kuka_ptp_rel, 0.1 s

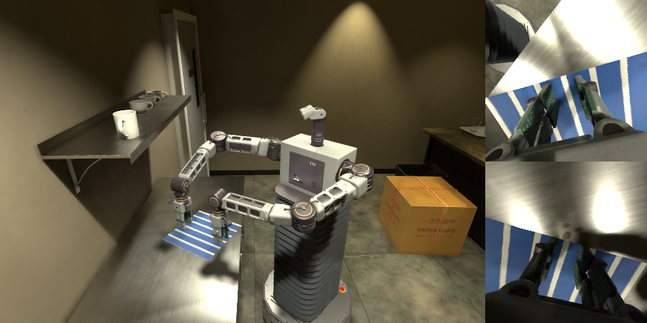R joints 104 61 -118 88 -83 74 -81, 604 -420 20, 1 0 -100, -97 -26 -1, 40. L joints 76 -7 -82 65 -107 92 -4, 542 -185 20, 0 0 -100, 96 27 0, 39. Torso joints 363. Camera 1216 727 944, -62 -67 -41, -73 68 -3

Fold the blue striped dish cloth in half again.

R: PTP_REL {A1 0.07, A2 0.16, A3 0.01, A4 0.19, A5 -0.14, A6 -0.08, A7 0.05}
R: GRIP(39.9)
L: PTP_REL {A1 0.08, A2 -0.05, A3 0.08, A4 -0.09, A5 0.10, A6 0.09, A7 -0.08}
L: GRIP(38.9)
